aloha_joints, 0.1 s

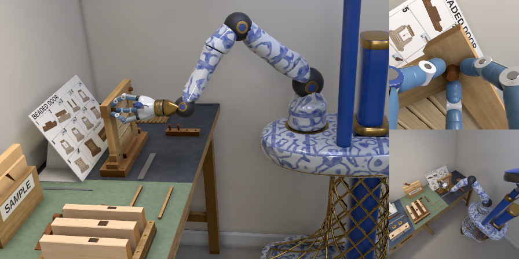R joints -15 41 14 105 30 -61 35, 726 199 244, 100 0 -3, 1 -87 50, 19, tips 0 -19 146, 15 8 146, -15 8 146. Torso joints 563. Base. Camera 121 1714 908, 19 -88 -43, -98 -17 -8
[-0.255, 0.715, 0.250, 1.829, 0.520, -1.061, 0.609, 0.14, 0.000, -0.019, 0.146, 0.015, 0.008, 0.146, -0.015, 0.008, 0.146, 0.563, 0.000, 0.000, 0.000]

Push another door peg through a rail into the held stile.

[-0.255, 0.712, 0.251, 1.837, 0.520, -1.066, 0.611, 0.14, 0.000, -0.018, 0.146, 0.016, 0.008, 0.146, -0.016, 0.009, 0.146, 0.563, 0.000, 0.000, 0.000]
